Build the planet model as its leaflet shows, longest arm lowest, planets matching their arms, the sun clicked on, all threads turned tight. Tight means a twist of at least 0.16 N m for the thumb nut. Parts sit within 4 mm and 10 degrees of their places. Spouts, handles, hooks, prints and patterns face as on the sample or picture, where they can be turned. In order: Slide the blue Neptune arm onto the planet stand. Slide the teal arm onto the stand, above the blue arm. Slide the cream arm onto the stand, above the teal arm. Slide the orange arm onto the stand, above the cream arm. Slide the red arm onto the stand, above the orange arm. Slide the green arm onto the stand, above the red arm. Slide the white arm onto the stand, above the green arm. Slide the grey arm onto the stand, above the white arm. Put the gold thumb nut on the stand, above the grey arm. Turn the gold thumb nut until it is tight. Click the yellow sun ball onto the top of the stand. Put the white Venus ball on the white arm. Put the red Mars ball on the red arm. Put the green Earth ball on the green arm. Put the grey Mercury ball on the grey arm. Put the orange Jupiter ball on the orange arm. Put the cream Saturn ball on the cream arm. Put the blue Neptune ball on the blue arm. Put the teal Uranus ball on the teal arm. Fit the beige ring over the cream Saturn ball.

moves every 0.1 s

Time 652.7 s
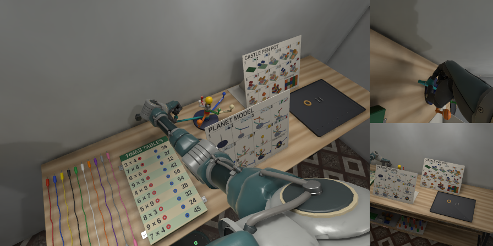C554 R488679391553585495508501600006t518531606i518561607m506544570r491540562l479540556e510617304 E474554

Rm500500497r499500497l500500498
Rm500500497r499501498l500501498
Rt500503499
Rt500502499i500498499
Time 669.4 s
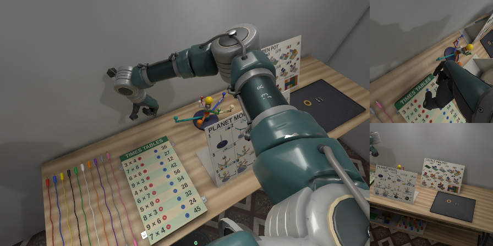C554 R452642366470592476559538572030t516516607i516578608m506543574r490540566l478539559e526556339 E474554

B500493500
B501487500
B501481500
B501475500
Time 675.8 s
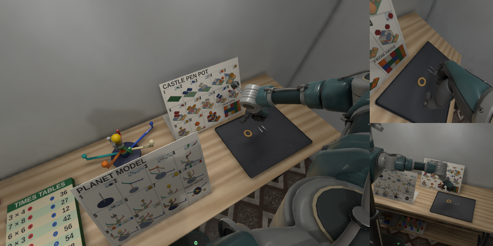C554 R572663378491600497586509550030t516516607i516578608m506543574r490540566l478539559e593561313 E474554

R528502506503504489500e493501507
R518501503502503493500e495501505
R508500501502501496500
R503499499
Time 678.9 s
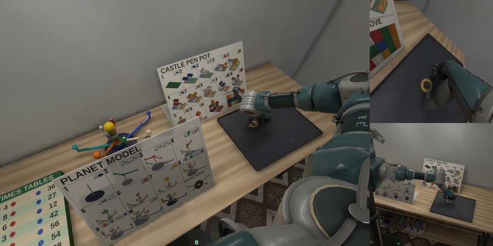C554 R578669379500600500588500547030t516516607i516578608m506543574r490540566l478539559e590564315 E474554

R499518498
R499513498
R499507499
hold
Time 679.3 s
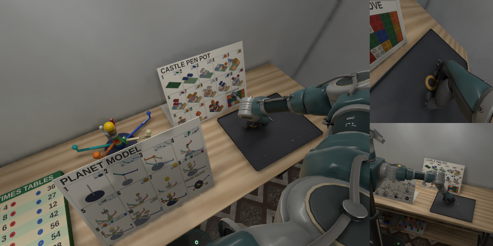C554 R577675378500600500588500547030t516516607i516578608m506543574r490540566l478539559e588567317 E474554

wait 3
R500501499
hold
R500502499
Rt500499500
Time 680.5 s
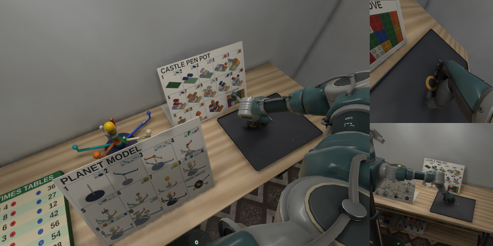C554 R578675379500600501589500546025t516519606i516575607m506543574r490540566l478539559e587567317 E474554

R499501498t501505500i501495500
Ri500496501
Rt500498500i500500501
Rt499500500i500498500m500500499r500500499
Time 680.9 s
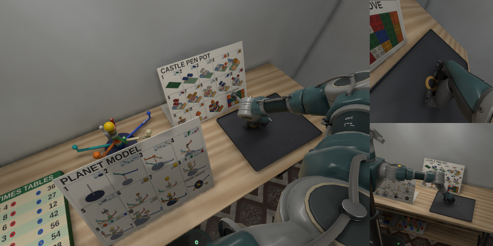C554 R578675379500600501589500547023t517520606i516573607m506543574r490540566l478539559e587567317 E474554

Rt499502499i500497499m500500497r500500497l501500497
hold
Rt501503499i501495499m500500497r500500497
Rm500500497r500500497l501501498
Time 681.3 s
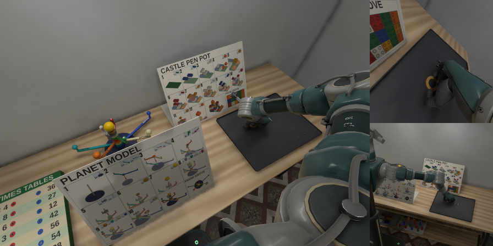C554 R578675379500600501589500547022t516521606i517573607m506543570r490540563l479539556e587567317 E474554

Rt501503500m500500497l500501498
Ri500496500m500500497r500500497l500500498
Rm500500497l500500498
R500498498
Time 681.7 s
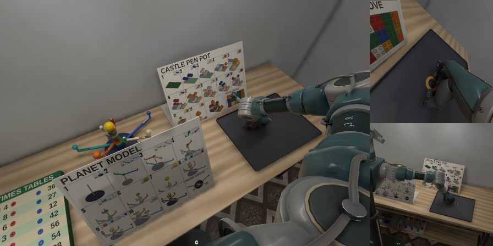C554 R577675379500600501588500547022t517521606i517572607m506543566r490540559l479540554e587567317 E474554

R500495498m500501498r500501498l500501499
R500492498
R499489498i500497499r500501499
R499488499r499501500
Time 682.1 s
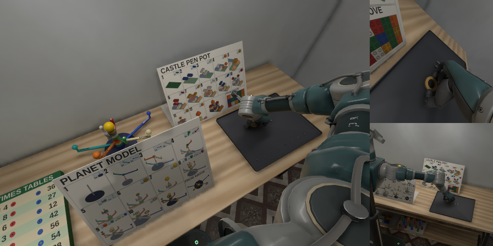C554 R577672378500600500588500547022t517521607i517572608m506544565r490541558l479541553e589566316 E474554

R500487499
R500490499
R499494499
hold
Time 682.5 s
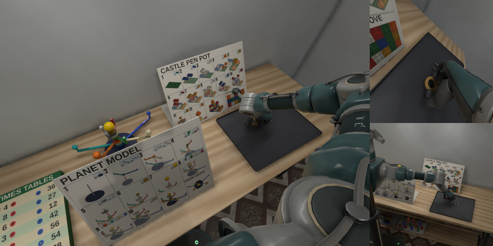C554 R577669379500600500588500547022t517521607i517572608m506544565r490542558l478541553e590564315 E474554

Rr500501499
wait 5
R493496498498500502500e497496504
R485493497496499505500e499494502
R472489496494498509500
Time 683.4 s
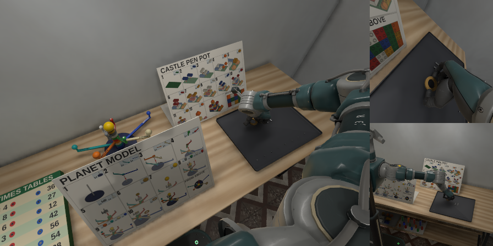C554 R575667378497600498588504547022t517521607i517572608m506544565r490542558l478541553e590563316 E474554

R464487494491497512500
R457484494489496514500
R453483493488496515500
R451483493488496516500
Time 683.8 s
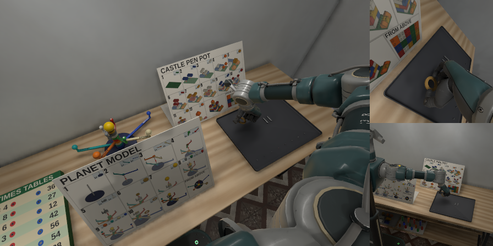C554 R558662376480597484583526549022t517521607i517572608m506544565r490542558l478541553e590561316 E474554

R451483494488496516500
R451483494487496516500e488497511
R451483494487496515500
R451483494487496515500
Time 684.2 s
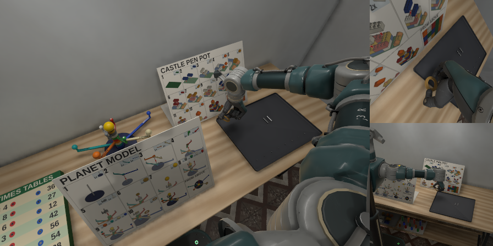C554 R538655373461586466572551547022t517521607i517572608m506544565r490542558l478541553e586560320 E474554

R451483493487496515500
R451483493487497515500
R451483493489498512500
R450481493497502503500
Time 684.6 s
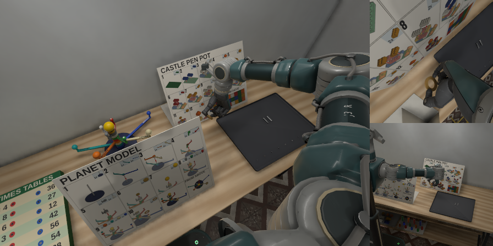C554 R518647370448570451558571539022t517521607i517572608m506544565r490542558l478541553e579562325 E474554

R449479491505506492500e475489516
R449476491510509486500
R449477491510509484500
R450478492509509484500
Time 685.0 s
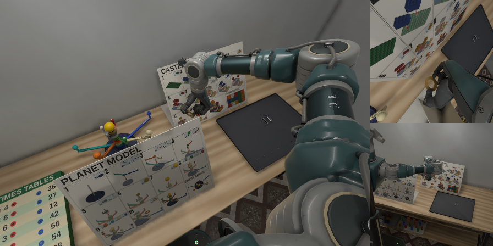C554 R498640367454581463572558539022t517521607i517572608m506544565r490542558l478541553e568558331 E474554

R449477493509510484500
R449477493509510483500
R449479492508510483500e433487514
R452485490507510483500t500505499i501495499l500501499e430490509
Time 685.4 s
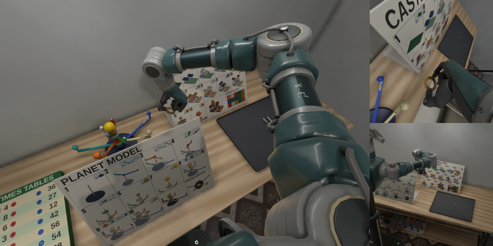C554 R479632365471593478587536533022t517521607i517572607m506544565r490542558l478541553e545553338 E474554

R457492489507508484500e432496503
R464503486508502485500e440502498
R470513485509495488500t500503499i500498499m500500501r500500501l501499501
R476522483510490490500m500500502r500499502l501499502
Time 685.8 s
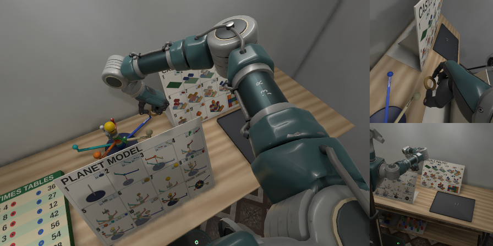C554 R465632361489599489594514532022t516521607i517571608m506544565r490542558l478541552e521552338 E474554

R482528482509488492500
R487525484508490494500m500500502
R492518489505493496500
R496509494503497498500
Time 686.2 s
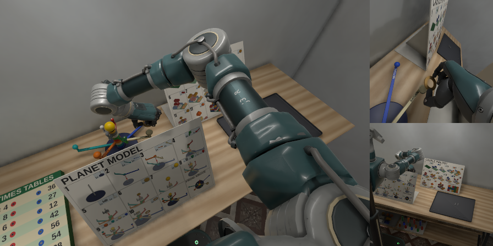C554 R460642356499600499589501545022t516522607i517572608m506544567r490541559l479541554e511557336 E474554

R499503497
hold
hold
hold
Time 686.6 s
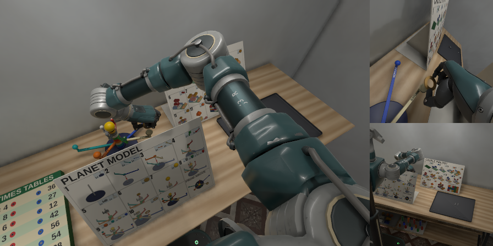C554 R459643355500600500589500546022t516522607i517572608m506544568r490541559l479541554e510558336 E474554

R499506497500499498500
R498512495499499496500
R497516494499500496500
R498515495
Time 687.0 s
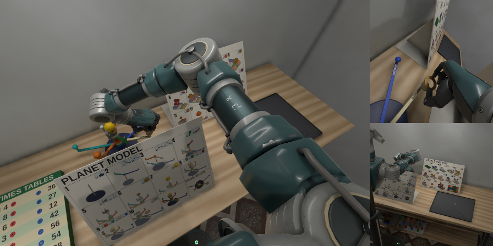C554 R459647354504600499589497546022t516522607i517572608m506544568r490541559l479541554e507561335 E474554

R499513497500500499500
R500512498500500499500
hold
hold
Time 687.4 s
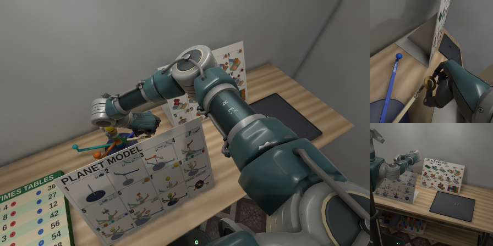C554 R459651354505600498589496546022t516522607i517572608m506544568r490541559l479541554e505564334 E474554

hold
R500500498
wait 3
R500501499
R501502499
R501504499
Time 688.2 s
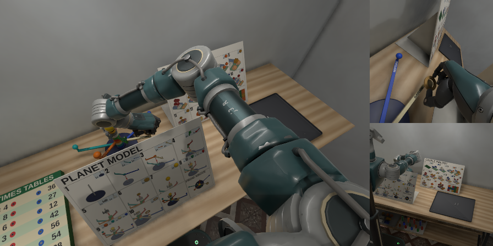C554 R459652354505600498589496546022t516522607i517572608m506544568r490541559l479541554e505565334 E474554

R500504499
R499504499
R499503499
R500503499e498500499
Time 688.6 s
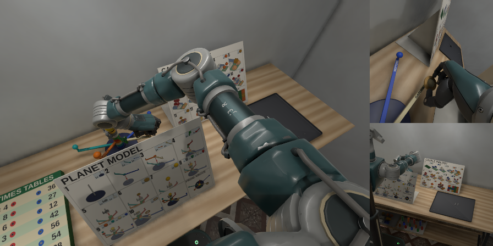C554 R459654354505600498589496546022t516522607i517572608m506544568r490541559l479541554e505566333 E474554

R500502499e497499499
hold
hold
hold
hold
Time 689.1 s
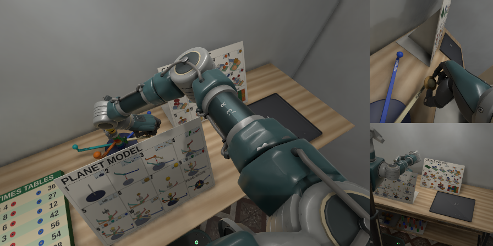C554 R459654354505600498589496546022t516522606i517572608m506544568r490541559l479541554e504566333 E474554

hold
Rt500501500i500498500
R500499499t500499500i500499500
Ri500501500
R499497499t500498500i500502500
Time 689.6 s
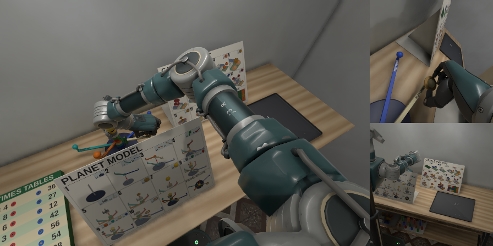C554 R459654354505600498589496546023t516521606i517572608m506544568r490541559l479541554e505565333 E474554

R499492499t499496500i499505500m500500501r500500501l500500501
R499487499m500499504r500499503l500500502
R500485499500499501500m500499505r500499505
R501484499499498503500t501498501m500500504r500499505l500500502
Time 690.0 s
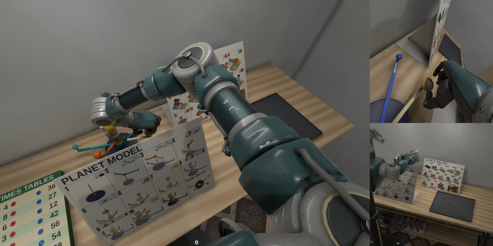C554 R459649354504600498588497547028t515517606i516577608m506543572r490540563l478541556e506563334 E474554

R502479500497496506500m500500503r500500502
R502474501495494509500r500500502l500500502
R503469502494492512500
R503466503493491513500e537475509
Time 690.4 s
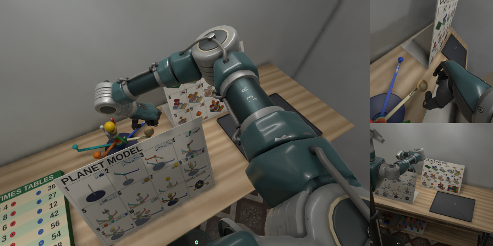C554 R460639355491599492583512554029t516516607i516577608m506543574r490540566l478541558e516556337 E474554

R503466503493491513500l500499501
R501468502493491512500
R501476501494493510500l501499501
R500483501495495507500
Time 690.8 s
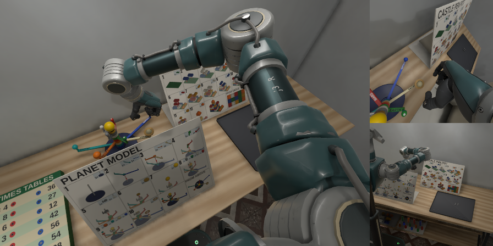C554 R460627356477596481573529561029t516516607i516577608m506543574r490540566l478539559e529549339 E474554

R500492500
hold
hold
hold
hold
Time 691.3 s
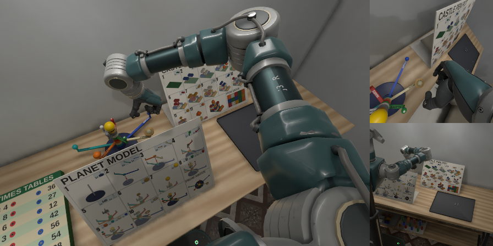C554 R460626356476595480572531562029t517516607i516577608m506543574r490540566l479539559e531548339 E474554

hold
R500501499
hold
R500500499
hold
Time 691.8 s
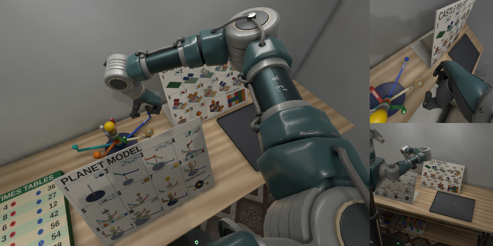C554 R460626356476595480572531562029t517516607i516577608m506543574r490540566l479539559e531548339 E474554

hold
hold
hold
hold
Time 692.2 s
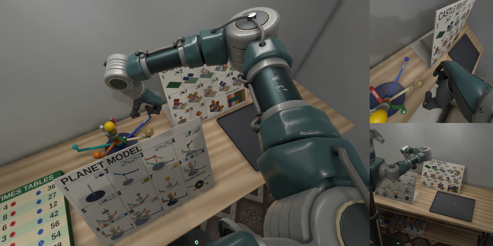C554 R460626356476595480572531562029t517516607i516577608m506543574r490540566l479539559e531548339 E474554

hold
hold
hold
hold
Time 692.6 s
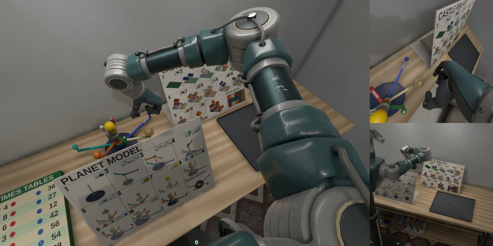C554 R460626356476595480572531562029t517516607i516577608m506543574r490540566l479539559e531548339 E474554

done
